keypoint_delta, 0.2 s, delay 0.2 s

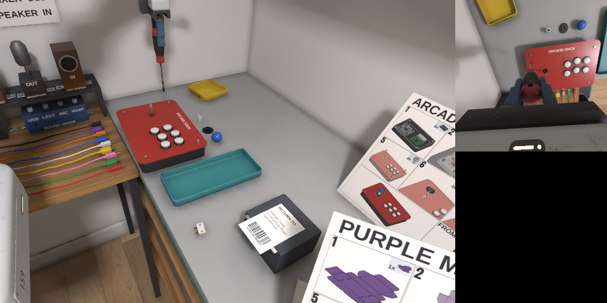R -186 288 858, 0 100 1, 44 1 -90, 31. Base. Camera 554, 4 63 77, 100 -6 0

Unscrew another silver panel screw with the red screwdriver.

R478499488541500492461500508 B500500500
